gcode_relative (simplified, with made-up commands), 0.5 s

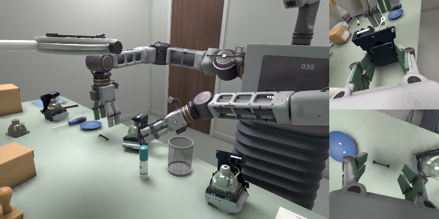R 437 -596 81, -8 1 -100, 16 99 0, 89. L 399 -405 66, 35 -78 -53, -93 -34 -11, 65. Camera 982 40 397, -79 -52 -31, -56 83 3

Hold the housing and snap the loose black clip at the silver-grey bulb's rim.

T1 G91 G1 X-4.4 Y-5.0 Z-37.8 A-0.2 B-0.2 C1.2 S83.1
T2 G91 G1 X0.0 Y0.0 Z0.0 A0.0 B0.0 C0.0 S55.2
